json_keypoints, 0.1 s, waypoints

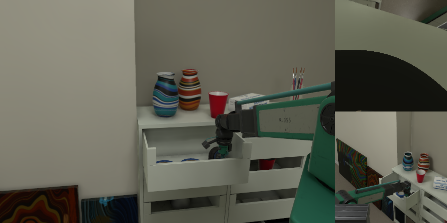R 480 -453 38, 0 0 -100, -94 33 0, 0. Camera 128 570 583, 51 -81 -28, -85 -53 1
{"arm": {"points": [480.1, -452.8, 158.4, 489.6, -456.4, 38.4, 470.8, -449.7, 38.4]}}

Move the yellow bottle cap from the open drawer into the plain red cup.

{"arm": {"points": [474.6, -441.4, 252.9, 493.1, -456.0, 134.8, 474.8, -448.2, 132.6]}}
